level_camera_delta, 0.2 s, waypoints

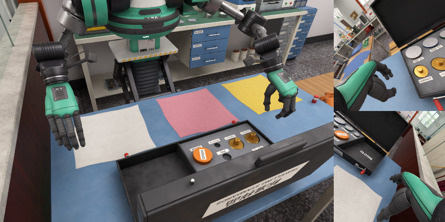R -251 418 453, 1 100 0, 41 0 -91, 96, tips 15 -12 123, 21 106 124, 4 106 125, -13 107 122, -28 104 102. L 365 440 576, 0 100 -1, -57 1 82, 30, tips 15 -24 124, 24 -69 125, 7 -69 125, -10 -40 66, -21 -39 59. Base. Camera 546, 0 61 79, 100 -1 0

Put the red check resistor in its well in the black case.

R500500499500500501500t500500500 L527501523501487500501t500500500i500500501m500501500r500500499l500500500 B500500500
